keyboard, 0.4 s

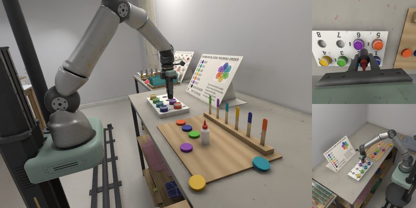R 49 269 958, -1 100 -1, 36 0 -93, 30. Base. Camera 383, -4 33 94, 99 11 0

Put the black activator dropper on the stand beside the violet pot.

> a7 f15 w83 x7
